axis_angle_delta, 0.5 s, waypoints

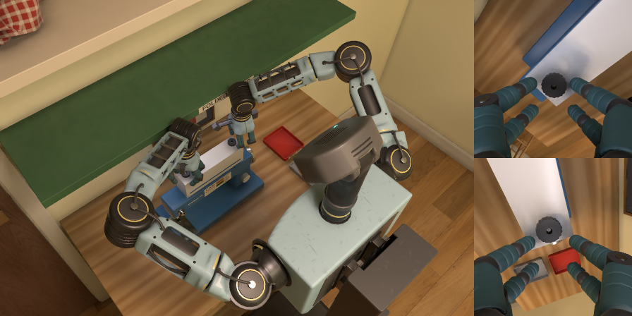R 497 -120 276, 13 -11 -99, 94 -29 15, 37, tips 18 -27 131, 19 26 132, -19 25 131, -19 -25 131. L 493 106 272, 10 5 -99, -71 -70 -11, 36, tips 19 26 131, 19 -26 131, -19 -26 131, -19 26 131. Base. Camera -141 444 1349, 44 -38 -81, -65 -76 0

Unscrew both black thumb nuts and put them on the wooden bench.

right position: -0.9 1.7 -0.3; rotation: 0.19 -0.02 -0.98 37.0; gripper: 3.7; thumb: 0.1 0.1 0.0; index: 0.0 0.0 0.0; middle: 0.0 0.0 0.0; ring: 0.0 0.0 0.0
left position: 0.9 0.4 0.3; rotation: 0.16 0.00 -0.99 36.8; thumb: 0.0 0.0 0.0; index: 0.0 0.0 0.0; middle: 0.0 0.0 0.0; ring: 0.0 0.0 0.0
base: 0.0 0.0 0.0
